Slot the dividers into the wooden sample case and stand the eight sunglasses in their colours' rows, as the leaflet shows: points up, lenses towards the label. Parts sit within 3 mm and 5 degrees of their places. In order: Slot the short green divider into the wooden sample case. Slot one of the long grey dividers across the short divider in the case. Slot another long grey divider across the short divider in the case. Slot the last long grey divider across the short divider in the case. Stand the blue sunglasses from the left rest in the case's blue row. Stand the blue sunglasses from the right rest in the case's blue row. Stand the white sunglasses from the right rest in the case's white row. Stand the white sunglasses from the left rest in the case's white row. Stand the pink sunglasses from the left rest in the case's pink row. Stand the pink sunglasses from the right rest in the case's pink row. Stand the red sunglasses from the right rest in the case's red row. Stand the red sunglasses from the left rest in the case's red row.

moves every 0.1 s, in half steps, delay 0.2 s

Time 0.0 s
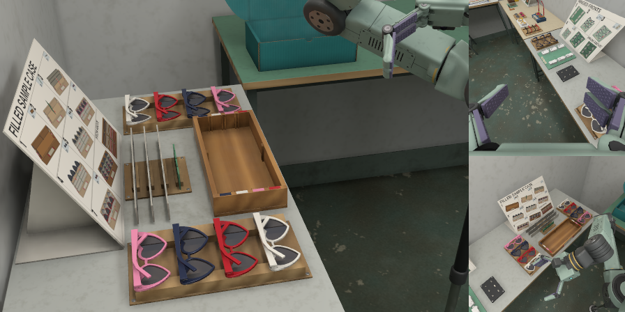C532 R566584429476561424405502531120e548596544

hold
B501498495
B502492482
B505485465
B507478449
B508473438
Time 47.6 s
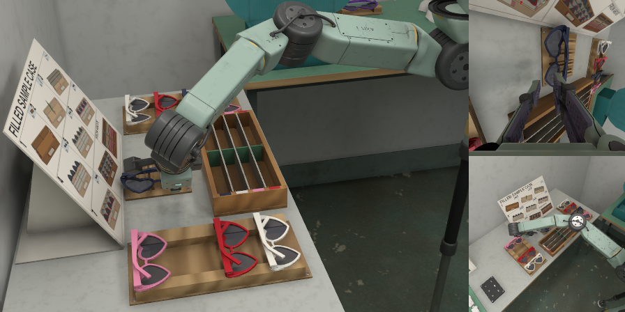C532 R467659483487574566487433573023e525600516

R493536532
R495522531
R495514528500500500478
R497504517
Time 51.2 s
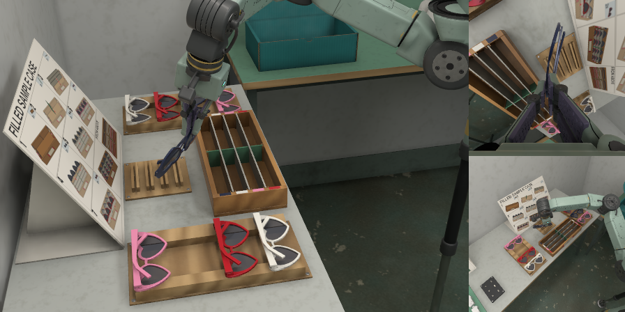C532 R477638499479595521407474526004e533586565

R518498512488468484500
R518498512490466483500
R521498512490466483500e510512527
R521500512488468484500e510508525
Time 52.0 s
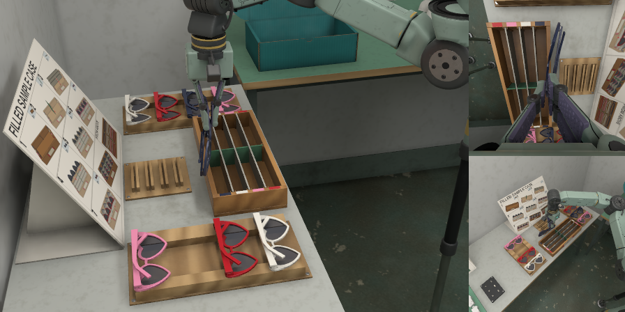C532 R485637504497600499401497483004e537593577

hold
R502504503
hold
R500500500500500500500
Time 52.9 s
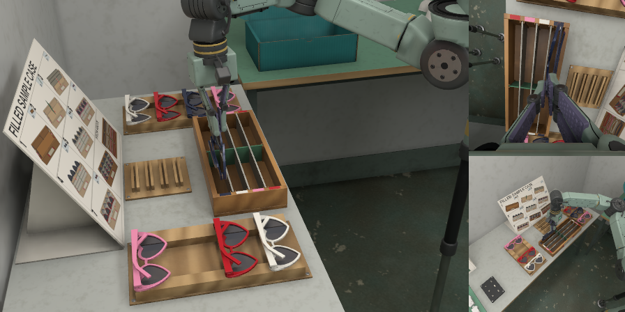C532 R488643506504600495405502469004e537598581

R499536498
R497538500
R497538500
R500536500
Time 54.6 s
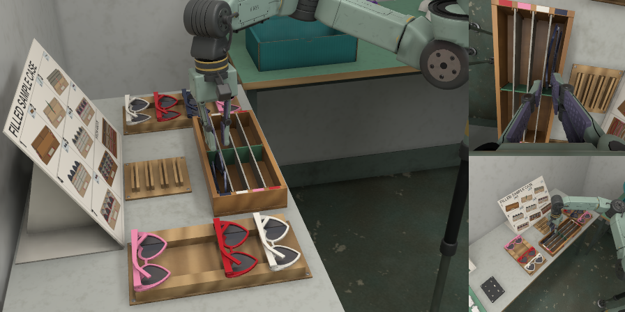C532 R487650509501600494405500470021e539603585

R481502609498506521500
R481502609497506520500
R479504605498508518500
R480504607499508520500
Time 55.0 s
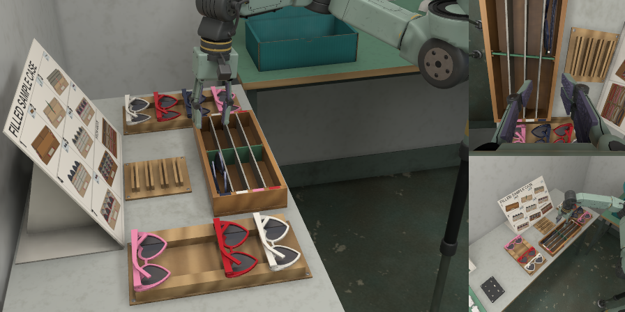C532 R483649530487599493405486474050e552604600

R479506608499506520500
R482510606498506518500
R482516606497506517500
R482520606499506516500
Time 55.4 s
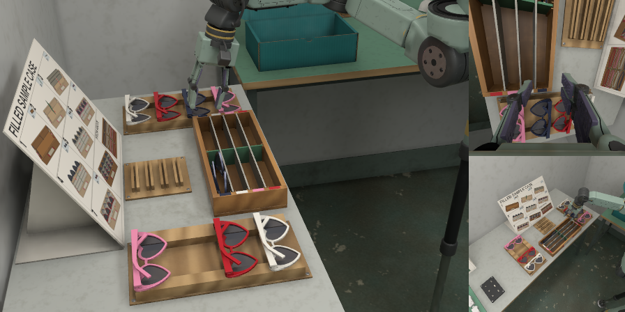C532 R479650552473596492406472479050e566608612

R482524599499504513500
R483526590500502510500
R487522575500502510500
R491516553500502507500
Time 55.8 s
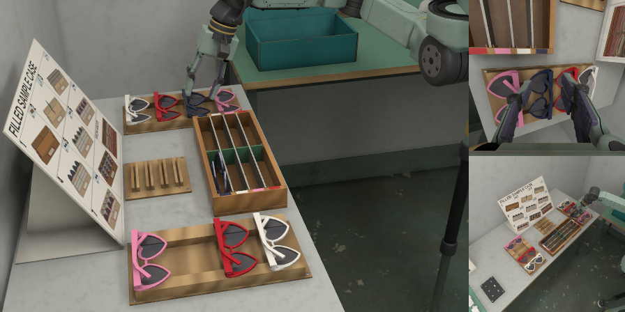C532 R475654573463593492409462482050e577615618

R494508529
R498504511
hold
hold
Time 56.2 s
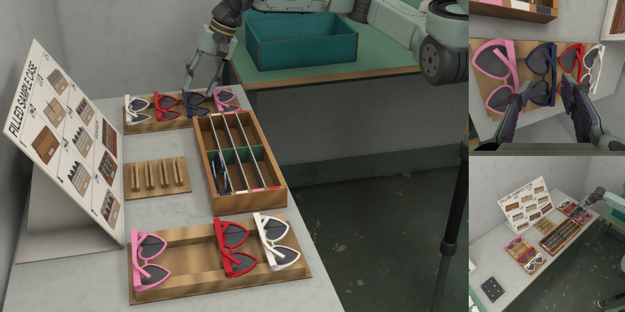C532 R473657585459591492411458483050e582619620

R492514499500502500500
R486530498
R483536497500502497500
R486532498
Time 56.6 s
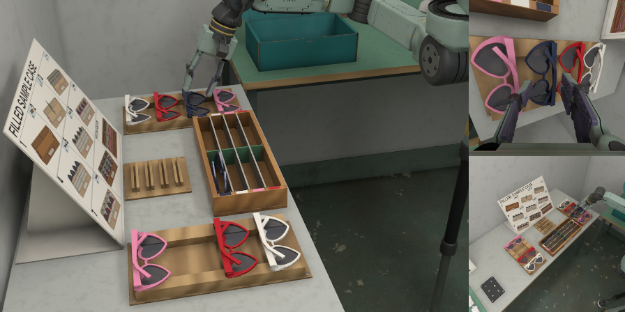C532 R473658586458591492411458484050e582619620

R486528498
R489528498
R493518497
hold
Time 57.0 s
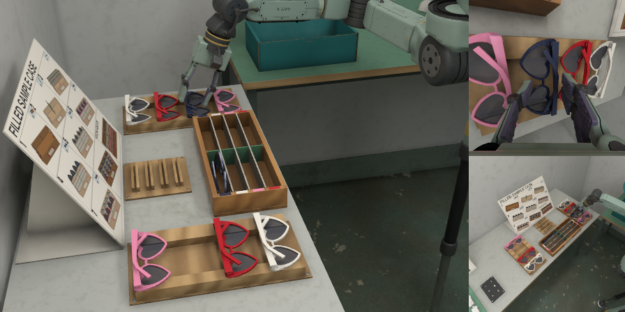C532 R470665585460591493410459484050e579622619

R500498500
R500498500501500502480
hold
R500500500500500500500
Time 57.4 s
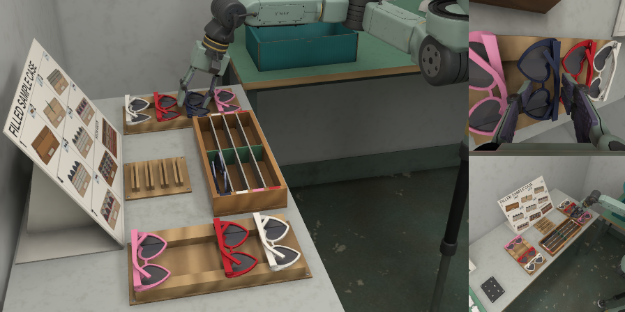C532 R469667585459591493410459484050e578623619

hold
hold
hold
hold
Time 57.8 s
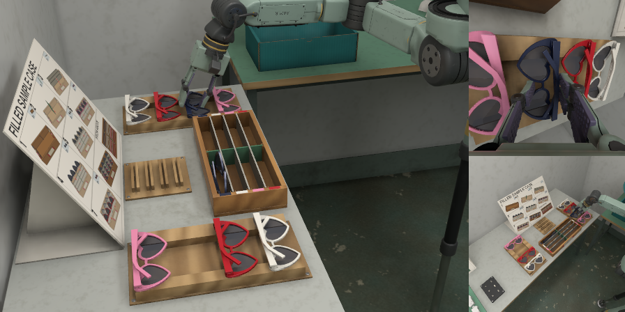C532 R469667585459591493410458484041e578623619

hold
hold
hold
R500474500500504500500e497494500
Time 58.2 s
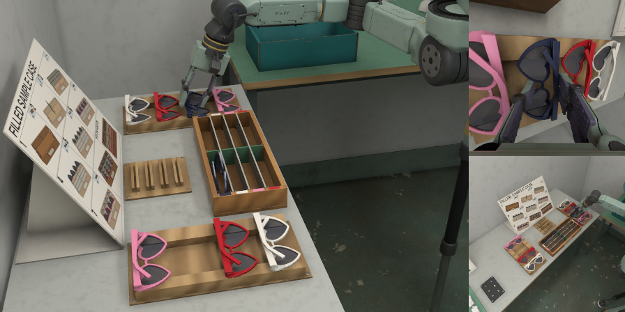C532 R469667585459591493410459484040e578623619

R500446500500508500500
R499420496500512500500
R497418490500518500500
R494436470500526500500
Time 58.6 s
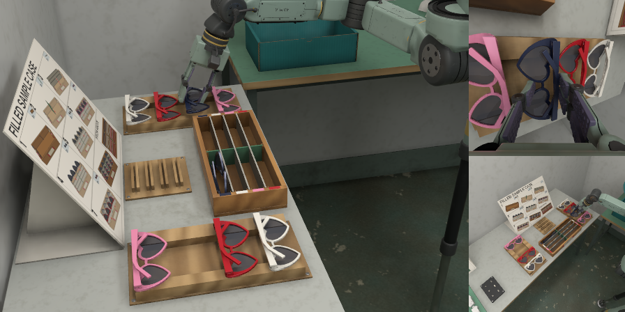C532 R469662585459591494410459487039e578621619

R491460450500532500500
R488486435500536500500
R488496430500538500500
R488500428501538502500
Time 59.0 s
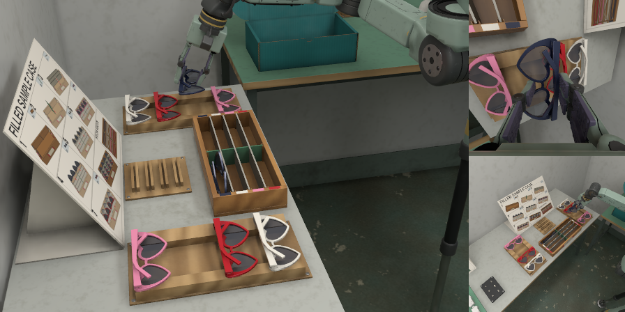C532 R468649579459591501409459502039e573612616

R488500428501538502500
R488500430500538500500
R486498429498536501500
R489500429498536501500
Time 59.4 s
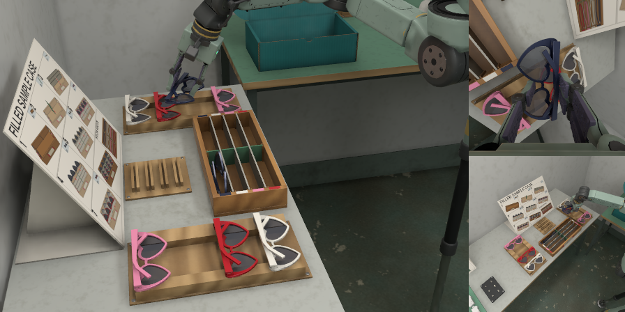C532 R465649565460591513413458526039e563606609

R489500429500536500500
R489500429500538500500
R488500428500538500500
R488500428500538500500e441496427
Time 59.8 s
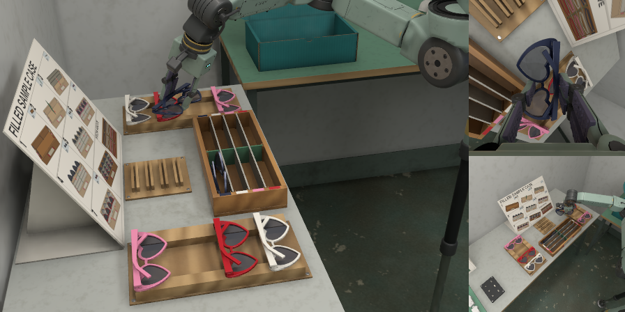C532 R463648551464591522423458548039e550602599

R489500429500538500500e443498423
R489500429501538502500e445502419
R489498429501536502500e452500419
R490502426501536502500e458492412
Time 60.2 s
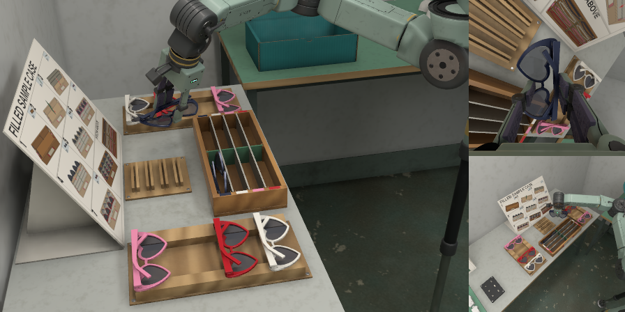C532 R460649536472591531438458567039e538600584

R490504426500536500500e464480408
R487512423500538500500e465492402
R487524423500536503500e467512405
R488546425501532502500e473518406
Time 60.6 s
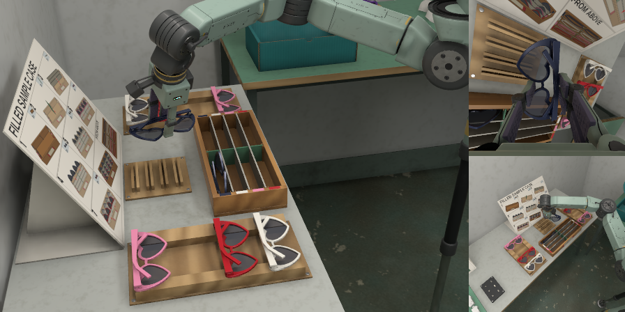C532 R458649521481591538458458580039e529598566

R488556428501528502500e479516407
R490552441498522501500
R493540459498514501500
R498522480
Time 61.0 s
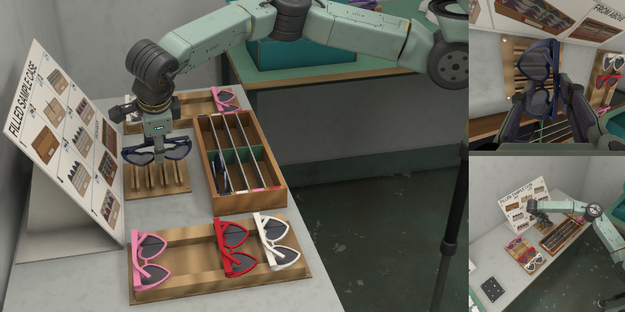C532 R456657506490590542478457588039e524601546

R500508493
hold
R500500500500502500500
hold
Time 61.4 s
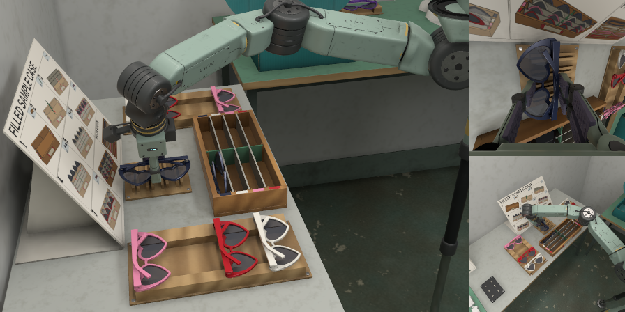C532 R455662500492590542484457589039e522604540

hold
R500508500
R500516500
R502522499499498498500
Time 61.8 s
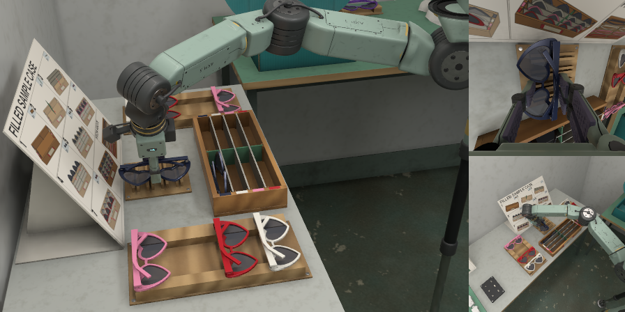C532 R455662500493590542485457589039e522604539

R502520499499498498511
R501514502
hold
R500500500
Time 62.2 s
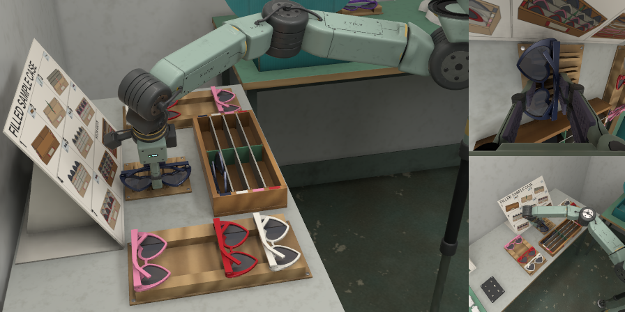C532 R455666500493591542484458589041e522606540

R500496497
R502476489
R507458478503500500471
R517454461511500502500
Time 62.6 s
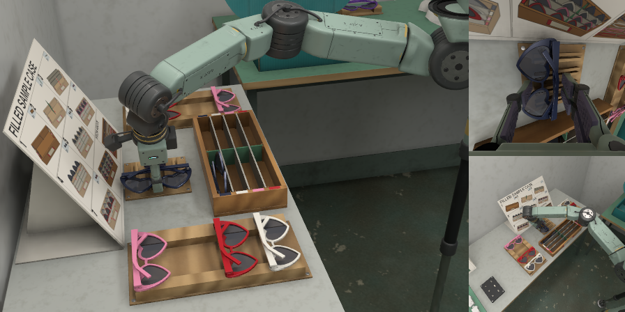C532 R455666500493591542484458589051e522606540

R529470450520500503500e505476438
R538488443529500506500e510476424
R542496446533500506500e513480415
R539500451531500505500e515488421
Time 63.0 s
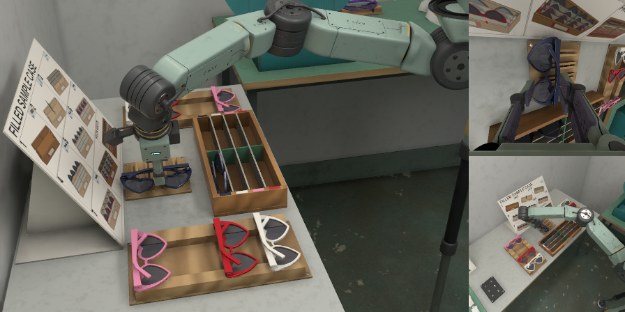C532 R458659493492588548484452586039e523602532

R529500465522500504500e512494440
R516500481511500502500
R505500494
R500500500500500500500
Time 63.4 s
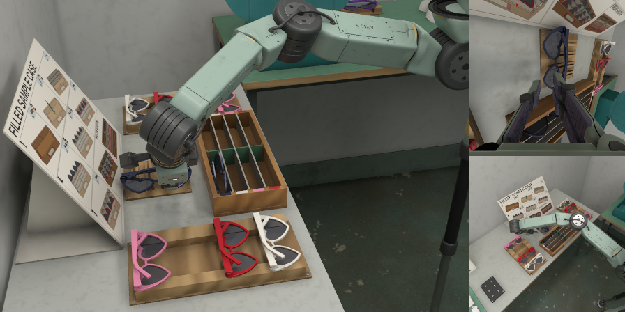C532 R466659484489576564486435574022e525599517

hold
R500504503503500500500
R495518513508500501500
R494536526514500502500
